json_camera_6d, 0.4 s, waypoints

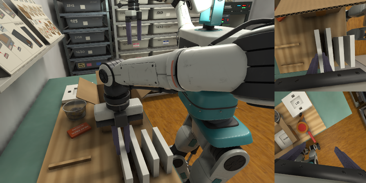R -15 -319 987, 3 89 45, 42 -42 80, 128. L -47 183 510, 3 89 45, 97 -15 22, 18. Base. Camera 488, -3 -89 -45
{"right": {"position": [-0.015, -0.319, 0.987], "rotation": [-0.907, -0.164, 0.389, 0.421, -0.423, 0.802], "gripper": 0.128}, "left": {"position": [-0.047, 0.183, 0.510], "rotation": [-0.259, -0.430, 0.865, 0.965, -0.146, 0.216], "gripper": 0.018}, "base": [0.000, 0.000, 0.000]}

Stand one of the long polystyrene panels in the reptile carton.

{"right": {"position": [-0.015, -0.319, 0.987], "rotation": [-0.907, -0.164, 0.389, 0.421, -0.423, 0.802], "gripper": 0.128}, "left": {"position": [-0.050, 0.046, 0.430], "rotation": [-0.259, -0.430, 0.865, 0.965, -0.145, 0.217], "gripper": 0.012}, "base": [0.000, 0.000, 0.000]}
